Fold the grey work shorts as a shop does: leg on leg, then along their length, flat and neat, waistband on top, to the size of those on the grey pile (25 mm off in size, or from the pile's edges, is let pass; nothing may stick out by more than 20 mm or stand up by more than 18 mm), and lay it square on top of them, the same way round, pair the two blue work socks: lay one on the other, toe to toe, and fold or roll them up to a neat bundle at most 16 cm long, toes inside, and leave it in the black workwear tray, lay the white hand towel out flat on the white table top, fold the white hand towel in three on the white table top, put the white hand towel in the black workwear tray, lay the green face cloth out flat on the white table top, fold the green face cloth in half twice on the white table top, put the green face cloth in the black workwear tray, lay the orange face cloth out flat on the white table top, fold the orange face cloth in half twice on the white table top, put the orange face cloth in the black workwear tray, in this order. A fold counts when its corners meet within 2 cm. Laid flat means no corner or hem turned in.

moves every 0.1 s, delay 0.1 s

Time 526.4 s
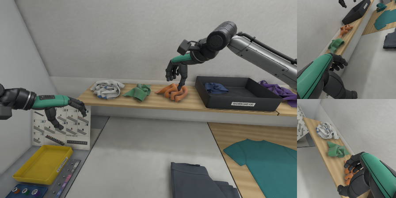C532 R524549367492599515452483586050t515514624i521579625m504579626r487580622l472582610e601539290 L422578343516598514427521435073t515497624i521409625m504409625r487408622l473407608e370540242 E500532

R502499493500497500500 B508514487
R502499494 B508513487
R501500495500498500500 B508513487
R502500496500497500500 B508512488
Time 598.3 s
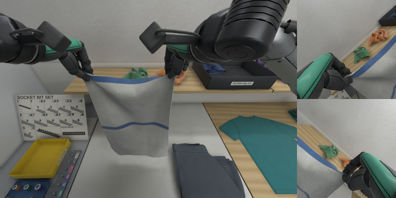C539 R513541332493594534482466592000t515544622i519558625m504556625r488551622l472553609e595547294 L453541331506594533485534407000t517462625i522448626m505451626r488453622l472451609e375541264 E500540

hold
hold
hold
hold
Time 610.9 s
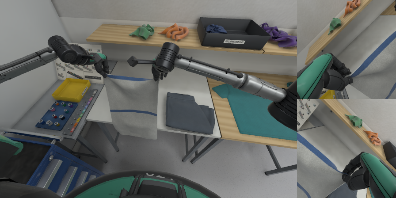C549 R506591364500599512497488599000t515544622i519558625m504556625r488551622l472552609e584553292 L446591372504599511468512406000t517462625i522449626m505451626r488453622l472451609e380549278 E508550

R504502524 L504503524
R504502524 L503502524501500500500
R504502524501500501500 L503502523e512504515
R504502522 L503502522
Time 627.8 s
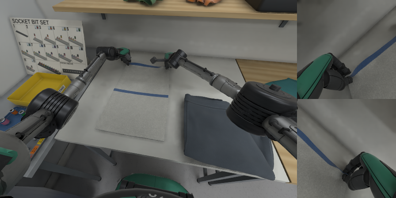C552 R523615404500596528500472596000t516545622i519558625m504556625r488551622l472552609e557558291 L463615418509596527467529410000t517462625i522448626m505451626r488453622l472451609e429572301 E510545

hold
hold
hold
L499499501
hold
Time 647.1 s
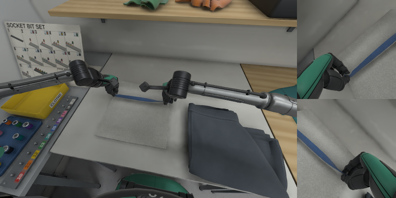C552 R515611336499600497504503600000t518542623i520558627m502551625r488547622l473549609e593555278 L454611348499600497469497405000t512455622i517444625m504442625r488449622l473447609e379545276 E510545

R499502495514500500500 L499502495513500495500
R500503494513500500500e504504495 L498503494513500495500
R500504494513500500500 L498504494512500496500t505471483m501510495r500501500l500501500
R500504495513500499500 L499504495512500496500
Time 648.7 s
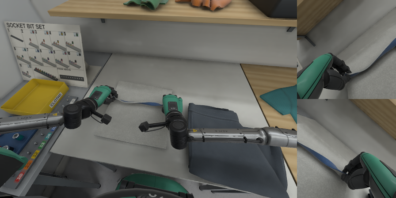C552 R515614333501588547503453588000t518543623i519559627m503552625r488548622l472549609e596564272 L453614345514588545473547416000t514453621i520443626m504445624r488450622l473448609e374543264 E510545

Rt497494501m501504500r500508500l500507500 L501499502t501511503i501499500m500497501
R500499502499500499500t496487501i501503498m501510500r500510500l500508500 L501499502t501518503i499493500m500491501r500490500l500492500
R499498502t496491502i501500499m500505501r500502499l501504500 L501498502t501513503i500496500m500496501r500496500l500495500
Rt498490501i501507500m500509501r500507499l501507500e498496503 L501498502t500510501i500493500m500493500r500493500l500492500
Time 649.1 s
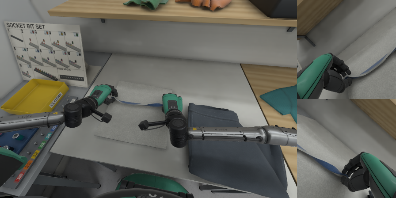C552 R515613334502588547503453588010t515535624i521559625m504559625r487559622l472559609e595564272 L453613346514588545473547416012t515466624i521440625m504439625r488440622l473439609e374543265 E510545

R500499500t500497500i500503500m500503500r500503500 Lt500501500i500498500m500499500r500498500l500496500
R500498494t501495499i499508500m500506499r500508500l500508500 L498498495t500504500i500495500m500495500r500493500l500493500
R500498488t501500500i499502501m500501500r500502500l500503500 L496498488t500500499i500499500m500499500r500498500l500498500
R500497485t500495500i500506500m500505500r500506500l500507500 L496497485t500504500i500495500m500495500r500495500l500495500
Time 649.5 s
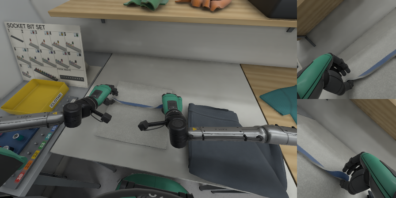C552 R514613332502588547503453588022t515528624i521565625m504565625r487565622l473567609e595563272 L453613345514588545473547416022t515472625i521434625m504435625r488434622l473432609e374543264 E510545

R499496485i500503500 L496496486499500500500t500503500
R499492488496500500500t500497500 L497493489496500501500i500497500
R499488492492500500500 L498489492493500502500
R499486493491500500500e502490505 L498486493491501503500
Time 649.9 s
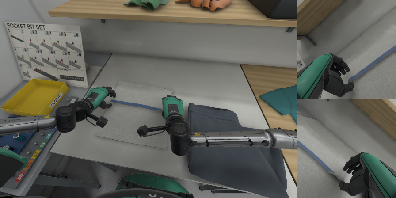C552 R514610327502590543503457590030t515525625i521569625m504569625r487570622l473572609e596563271 L451611339513590541472543414029t515475625i521431625m504431625r488431622l473429609e372539261 E510545

R499486493491500500500 L498485493491501503500
R499485493491500500500 L499485493491500503500
R499485493490500500500 L498485493491500503500
R500486493490500500500 L498486493491500503500
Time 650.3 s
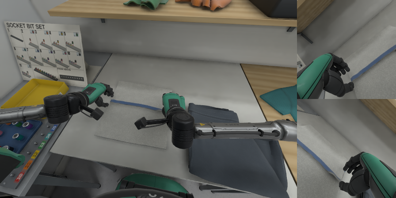C552 R513604323501595530503470595030t515524625i521569625m504569625r487570622l473572609e597559273 L450604336509595529470530409030t515475625i521431625m504431625r488430622l473428609e371534258 E510545

R499487493491500500500 L499487493492500502500
R499492496 L499492495495500502500
hold
R500499500
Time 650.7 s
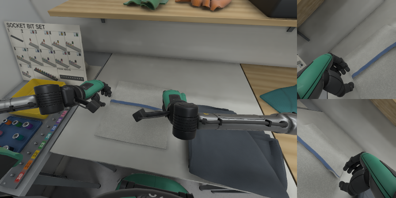C552 R513600320501598521503479598030t515524625i521569625m504569625r487570622l473572609e597557274 L449600333506598520470521407030t515475625i521431625m504431625r488430622l473428609e371531256 E510545

hold
B499500500
B490498500
B476495499
B463492499
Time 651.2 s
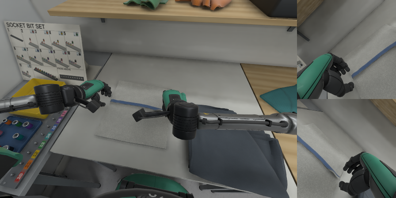C552 R513600320501598520503480598030t515524625i521569625m504569625r487570622l473572609e597557273 L449600332506598519469520407030t515475625i521431625m504431625r488430622l473428609e371530255 E510545

B458491499
B461492500
B474495500
hold
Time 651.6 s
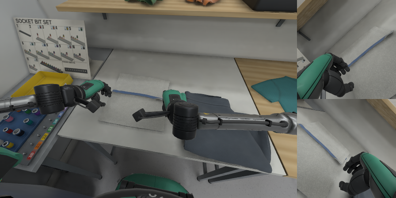C551 R513600321501598521503479598030t515524625i521569625m504569625r487570622l473572609e597557276 L449599334506598521469521407030t515475625i521431625m504431625r488430622l473428609e371531258 E510545

hold
hold
hold
hold
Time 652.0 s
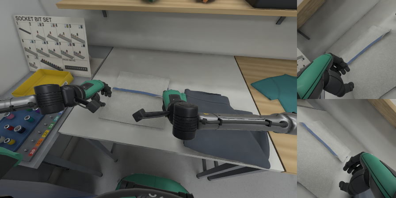C552 R513600320501598520503480598030t515524625i521569625m504569625r487570622l473572609e597557272 L449601332506598519470520407030t515475625i521431625m504431625r488430622l473428609e371530255 E510545

hold
hold
hold
hold
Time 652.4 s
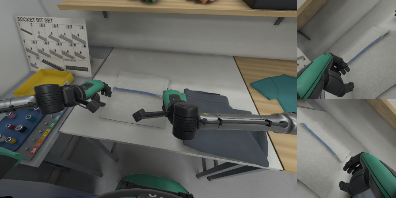C552 R513600320501598521503479598030t515524625i521569625m504569625r487570622l473572609e597557274 L449600333506598520469521407030t515475625i521431625m504431625r488430622l473428609e371531256 E510545

hold
R493510491494500500500 L494510491495501502500
R486521484488500501500 L488521484489502504500
R482525481487500501500 L485526482487502504500
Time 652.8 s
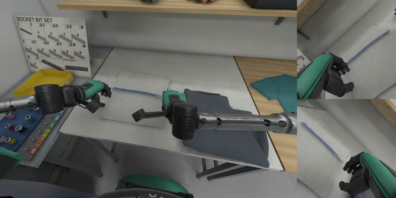C552 R512602319501598517503483598030t515524625i521569625m504569625r487570622l473572609e596558275 L448602332505598517469518407030t515475625i521431625m504431625r488430622l473428609e371530256 E510545

R484523483488500501500 L486524483488502504500
R490514489492500500500 L491514488492501502500
R497504496497500500500 L497504495497500501500
hold
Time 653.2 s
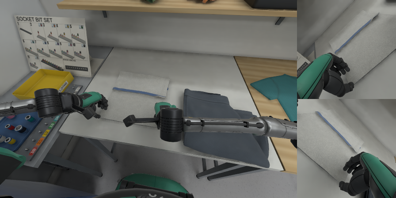C552 R506611311500600501503499600030t515524625i521569625m504569625r487570622l473572609e591563276 L443611324501600501466501406030t515475625i521431625m504431625r488430622l473428609e371529255 E510545

hold
R500505500 L501504501
R499510501 L502510501
R499512502e499501500 L502512501
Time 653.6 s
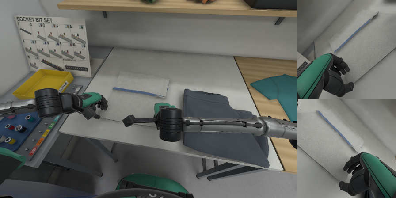C552 R506612311500600500503500600030t515524625i521569625m504569625r487570622l473572609e590564276 L443612324500600500466500406030t515475625i521431625m504431625r488430622l473428609e371530255 E510545

R500510502 L502510501
R500506501 L501506500
hold
hold
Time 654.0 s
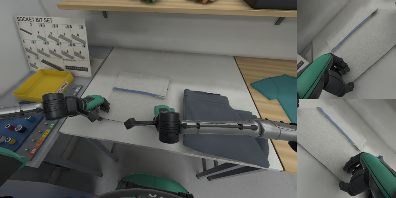C552 R506617312500600500503500600030t515524625i521569625m504569625r487570622l473572609e590565276 L444616324500600500466500406030t515475625i521431625m504431625r488430622l473428609e371533257 E510545

hold
R500500500 L500500500
R500502500499500500500 L500502500
R500503500 L500503500
R500503499 L500503500
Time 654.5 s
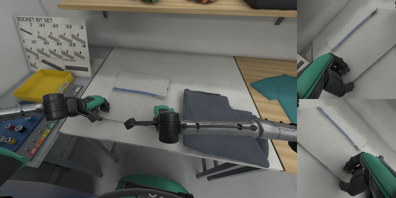C552 R505617312500600500503500600030t515524625i521569625m504569625r487570622l473572609e590565276 L444617324500600500466500406030t515475625i521431625m504431625r488430622l473428609e371533258 E510545

R500504499 L501503500
L500503500499500500500
Rm500500501 L500503499
hold
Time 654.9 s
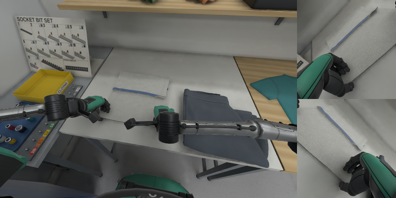C552 R505618312500600500503500600030t515524625i521569625m504569625r487570622l473572609e590565276 L444618325500600500466500406029t515475625i521431625m504431625r488430622l473428609e371533258 E510545

hold
Ri501501500
Rm500501501
Lm501499501
Ri500501501
Rt500502500r500496500l500496500 Lt500497499r500504500l500504500
Rt501508499i500498500m500499500r500494500l500494500 Lt501491498i500504499m500501499r500506500l500506500
Rt500502500m500498500r500498500l500499500 Lt501484496i500507498m500503499
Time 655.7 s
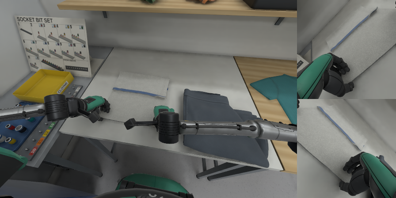C552 R505617312500600500503500600029t515525625i521569626m504569625r487568622l473570609e590565276 L444618325500600500466500406028t515474624i521431625m505431625r488432622l472430609e371533258 E510545

Rt500505499i500496499r500496500l500496500 Lt502480494i500511497m500505498
Rt501513496i500492498m500496499 L499503500t502476490i500513496m500507498
Rt503525491i499486496m500493498l500496500 Lt503477489i499514496m500508498r500501500l500501500
Rt503528488i499484495m500492498r500498500 L500502499t502483492r500501500l500502500
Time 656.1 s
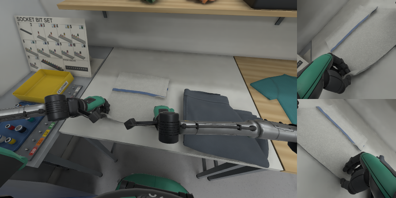C552 R505618312500600500503500600014t516536622i521563624m504565624r487563622l473566609e590565276 L444618325500600500466500406003t517456619i521439623m505437623r488437622l472434609e371534258 E510545

Rt502518492i499489497r500498500l500498500 Lt501486494i499511498r500502500
Rt501512495i500491498r500497500l500497500 L499503499t501488495i500510498m500504500r500503500l500503500
R500503499t501508497i500492498m500498500l500497500 Lt501492497i500508498m500503500l500503500
Rt500505499i500494499r500497500l500497500 Lt500496500i500505499m500502501r500503500l500503500
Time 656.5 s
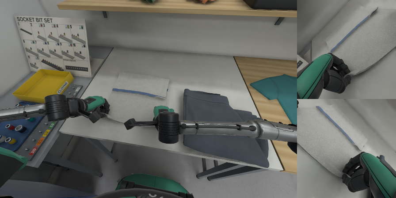C552 R505618312500600500503500600002t516543620i521560624m504561623r487561622l473563609e590565276 L444618325500600500466500406002t516457620i520440624m504439623r488439622l472437609e371534258 E510545

Rt500501501i500496500m500499501 Lt500499501i500504500
Rt500506498i500493498m500497500r500498500l500498500 Lt500495499i500506499m500502500r500502500l500502500
Rr500498500l500498500 Lt500494498m500503500r500502500l500502500
Rt502516493i500488496m500494499l500498500 L499503499t501485494i500511497m500505499l500502500
Rt502521490i499485495m500493498 Lt502481491i500513495m500506498
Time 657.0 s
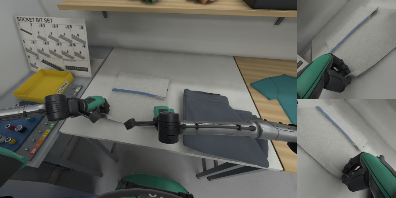C552 R505618312500600500503500600002t516542621i521559624m504560624r487557622l472559609e590565276 L444618325500600500466500406003t516458622i520440625m504440624r488443622l472441609e371534258 E510545

Rt503526486i499483493m501492497 Lt503474486i500517493m500509497r500501500l500501500
Rt503527485i499481493m501492497r500499500l500499500 Lt503472484i499519492m500509496r500502500l500501500
Rt504528485i500481492m501491497r500498500 Lt503472484
Rl500499500 Lt503472484m501509496l500501500
Rt503528484i499480491r500498500l500498500 Lt504472484
R500503500t502529484m500490496 Li500520492m501510496l500501500
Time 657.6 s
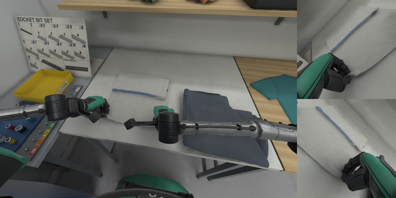C552 R505618312500600500503500600001t518543622i523559625m505559624r487555622l472558609e590565276 L444618325500600500466500406001t516456621i520441625m504441624r488445622l472442609e371534258 E510545

Lt504471484
Ri497479492r500499500 Lr500501500
Ll500501500
Ri499479491m500490496
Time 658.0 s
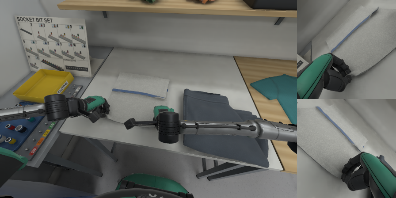C552 R505617312500600500503500600000t517544622i521559625m505559624r487554622l472556609e590565276 L444618325500600500466500406001t517456622i522441625m505441624r488445622l472443609e371534258 E510545

Rt505530483i502478491m500490496r500499500l500499500
hold
Ri494480491m500490496r500499500l500498500
Rt501531482m501490496r500499500
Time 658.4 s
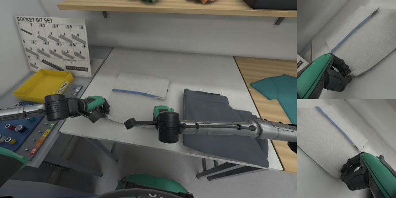C552 R505617312500600500503500600000t520543622i525557625m504557624r487553622l472555609e590565276 L444618325500600500466500406001t517456622i522441625m505441625r488446622l472444609e371533258 E510545

R501501500 L500501501
R502495503i495479491 L500495504499499500500
R502488507 L501488507500498500500m500510496
R502484508i497478490 L501483508500497501500i497521491
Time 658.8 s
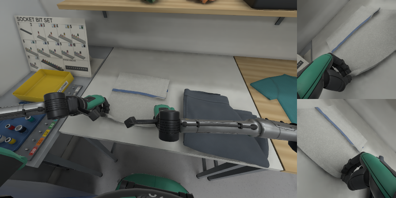C552 R506616313500600499503501600000t518544622i520558626m504556624r487552622l472554609e590565276 L444616326500600500467500406001t517456622i522441625m505441625r488446622l472444609e371533258 E510545

R503483509r500499500 L502482509t503470483
R503483511499500500500t503531482 L502483513498499501500r500501500
R503483514497500500500 L502484516497500501500
R502484515497500500500 L503484516497500501500m501510496
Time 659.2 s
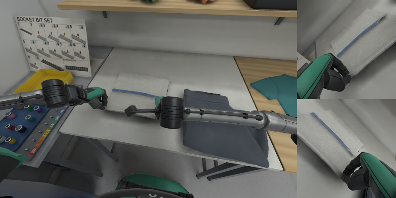C552 R507608318500600498503502600000t517544622i517558626m504556624r487551622l472554609e591562277 L445609331499600498469498405000t515456622i516440625m504442625r488446622l472444609e372534260 E510545

R502484515497500500500 L502484516497500501500
R503483515497500500500e500488506 L502483516498500501500
R503483514497500500500 L503483515498500501500l500501500
R503484514498500500500 L503483515497500501500
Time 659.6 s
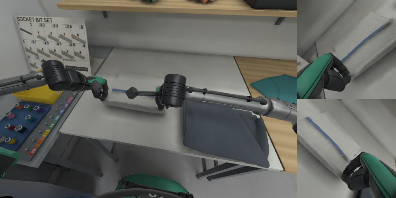C552 R508601324500600493503507600000t517544622i517558626m504556624r487551622l472554609e590557279 L446601337498600494469494405000t516456622i516441625m504442625r488447622l472444609e373537264 E510545

R503485516497500500500 L503485516497500501500
R503488518496500500500 L503488519497500501500
R504490519496500500500 L503490521497500501500
R504491519497500500500 L503491521496500502500
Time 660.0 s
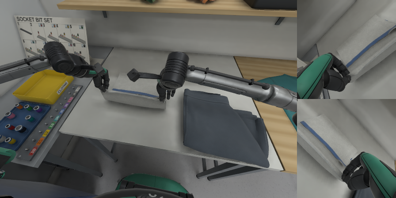C552 R509595331500599488503512599000t517544622i517558626m504556624r487551622l472554609e589554282 L447595344497599489469488406000t516456622i516441625m504442625r488447622l472445609e376541270 E510545

R504491520497500500500 L504491521496500502500
R504491520496500500500 L504491521497499501500
R504491519496500500500 L503491521497499501500
R504491519496500500500 L503491521497500502500
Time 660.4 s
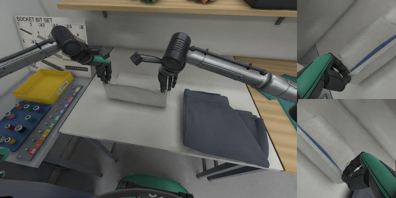C552 R510591339500598482503518598000t517544622i517558626m504556624r487551622l472554609e586551284 L449591353495598483470482406000t516456622i516441625m504442625r488447622l472445609e381546279 E510545

R504493520496501501500e493491506 L504494520496500502500
R504501519496501500500 L504501520496500502500t504470483
R504507518496500500500 L503506520496500501500
R504509518496500500500 L503509519496500501500
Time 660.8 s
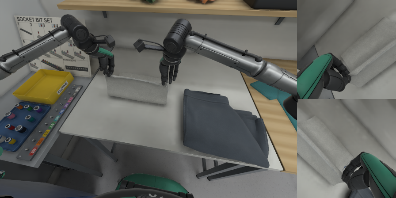C552 R512590347499597476503524597000t517544622i517558626m504556624r487551622l472554609e583549287 L451591362492597477470476408000t516456622i516441625m504442625r488447622l472445609e388549288 E510545

R504509518496500500500 L503508519497500502500
R504509517496500500500 L503509519497500502500e517501516
R504509518496500500500 L503509520496500502500
R504509518496500500500 L503508520496500502500
